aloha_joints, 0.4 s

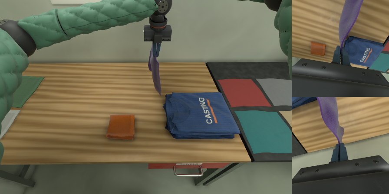R joints 106 18 -111 67 110 -81 47, 971 -47 1140, 0 0 -100, 3 100 0, 3. L joints 88 24 -81 103 86 -98 79, 738 -49 1132, 5 1 -100, 2 -100 -1, 4. Torso joints 741. Base. Head 0 48. Camera 147 -1 1497, 66 0 -75, 0 -100 0
[1.534, 0.417, -1.416, 1.794, 1.509, -1.708, 1.381, 0.04, 1.845, 0.307, -1.938, 1.168, 1.917, -1.415, 0.821, 0.02, 0.741, 0.000, 0.000, 0.000, -0.002, 0.839]

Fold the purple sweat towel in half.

[1.531, 0.402, -1.403, 1.770, 1.552, -1.722, 1.369, 0.06, 1.840, 0.318, -1.935, 1.173, 1.909, -1.414, 0.778, 0.00, 0.741, 0.000, 0.000, 0.000, -0.002, 0.839]
